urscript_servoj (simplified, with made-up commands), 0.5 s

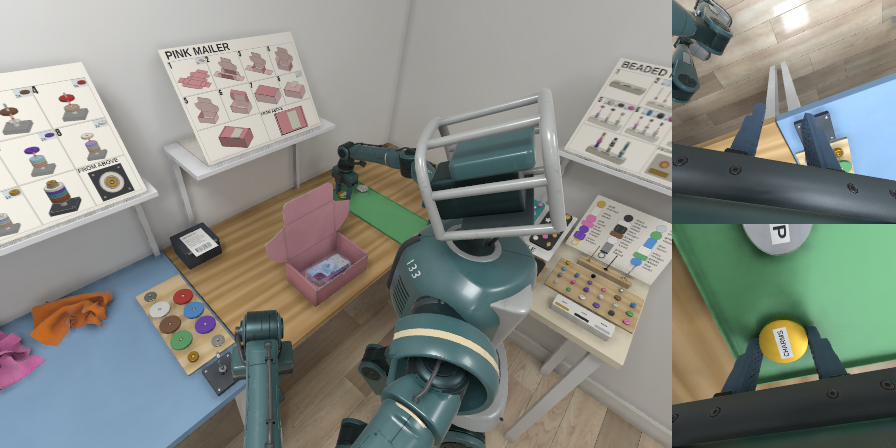R joints 74 65 -89 44 96 -75 -85, 460 -626 818, 1 0 -100, -89 45 -1, 50. L joints 84 69 -82 131 86 -91 1, 358 255 943, 9 -1 -100, 87 49 7, 40. Torso joints 368. Base. Camera 144 528 1663, 22 -73 -65, -94 -33 5
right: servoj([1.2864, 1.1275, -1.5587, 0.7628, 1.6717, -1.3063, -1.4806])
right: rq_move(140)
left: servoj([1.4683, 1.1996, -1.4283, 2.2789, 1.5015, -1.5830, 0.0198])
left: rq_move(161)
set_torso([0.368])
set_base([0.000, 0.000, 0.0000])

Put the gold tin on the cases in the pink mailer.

right: servoj([1.3644, 1.3693, -1.5326, 1.2600, 1.5853, -1.3931, -1.2129])
right: rq_move(155)
